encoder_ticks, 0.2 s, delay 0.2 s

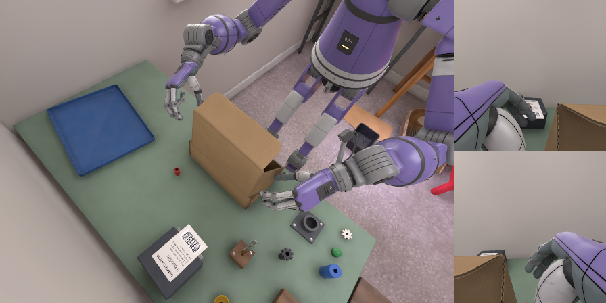R joints 31 29 -4 105 52 -52 28, 551 -177 191, 23 67 -71, 97 -15 18, 55, tips 16 11 124, 24 81 125, 6 81 125, -10 40 66. L joints 37 38 -21 106 46 -42 46, 553 134 191, 22 -67 -71, -97 -13 -18, 55, tips 15 -11 124, 24 -81 125, 7 -81 126, -10 -40 66. Torso joints 467. Base. Camera 818 166 686, -44 -30 -85, -70 71 11
2406,2375,2005,3246,2641,1459,2370,55,16,11,124,24,81,125,6,81,125,-10,40,66,2473,2479,1806,3260,2574,1572,2566,55,15,-11,124,24,-81,125,7,-81,126,-10,-40,66,467,0,0,2048

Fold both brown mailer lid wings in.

2482,2412,1940,3135,2926,1459,2040,56,17,11,124,24,81,125,6,82,125,-10,40,67,2579,2524,1691,3146,2970,1643,2140,56,17,-11,124,24,-81,125,7,-82,126,-10,-40,65,467,0,0,2048
